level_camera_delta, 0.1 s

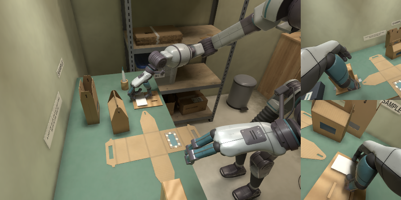R -60 683 875, 2 99 -14, -97 -1 -24, 33, tips 23 21 137, 24 94 139, 8 54 93. L 157 415 296, -27 92 28, 95 21 24, 90, tips 21 -3 153, 30 -113 155, 6 -113 154. Base. Camera 697, 0 62 78, 100 0 0

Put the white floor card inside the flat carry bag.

R500502500500500500495t501504499i501497499m500499496 L500500500500500500499t500500500i500500500m500500500 B500500500
